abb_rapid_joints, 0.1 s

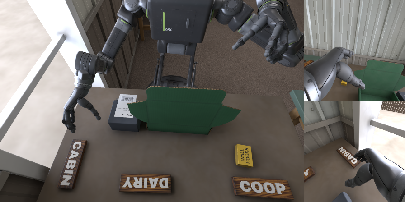R joints 56 25 -15 99 16 -93 79, 660 -276 108, 46 40 -79, 61 -79 -5, 84, tips 15 -3 125, 21 97 126, 4 97 125, -12 97 122, -28 96 107. L joints 62 59 -2 144 54 -90 91, 441 239 329, 64 -53 -55, -76 -49 -42, 96, tips 15 12 123, 21 -106 124, 4 -106 125, -13 -107 122, -28 -104 102. Torso joints 178. Base. Camera 874 49 649, -54 -15 -83, -20 98 -5
T_ROB_R: MoveAbsJ [56.0,25.5,-14.8,98.7,15.5,-92.7,79.0], vmax, fine, tool0;
T_ROB_R: g_MoveTo 84.3;
T_ROB_R: Set_thumb [15.0,-2.7,124.5];
T_ROB_R: Set_index [21.0,96.8,125.7];
T_ROB_R: Set_middle [4.0,96.5,125.3];
T_ROB_R: Set_ring [-12.5,96.8,121.7];
T_ROB_R: Set_little [-27.8,95.9,106.6];
T_ROB_L: MoveAbsJ [61.7,58.6,-1.6,143.9,53.8,-90.0,90.5], vmax, fine, tool0;
T_ROB_L: g_MoveTo 96.0;
T_ROB_L: Set_thumb [15.0,11.9,123.1];
T_ROB_L: Set_index [21.1,-105.6,124.2];
T_ROB_L: Set_middle [4.0,-106.2,125.3];
T_ROB_L: Set_ring [-12.6,-106.9,121.5];
T_ROB_L: Set_little [-28.2,-104.4,102.2];
Set_torso [177.8];
Set_base [0.0,0.0,0.0];

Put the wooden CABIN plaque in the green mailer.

T_ROB_R: MoveAbsJ [63.3,21.3,-21.1,85.4,4.9,-95.7,83.6], vmax, fine, tool0;
T_ROB_R: Set_thumb [15.2,-2.8,125.2];
T_ROB_R: Set_index [21.0,97.3,125.4];
T_ROB_R: Set_middle [4.0,96.7,125.3];
T_ROB_R: Set_ring [-12.5,96.7,121.7];
T_ROB_R: Set_little [-28.2,97.6,106.4];
T_ROB_L: MoveAbsJ [61.6,58.6,-1.5,144.0,53.9,-90.0,90.5], vmax, fine, tool0;
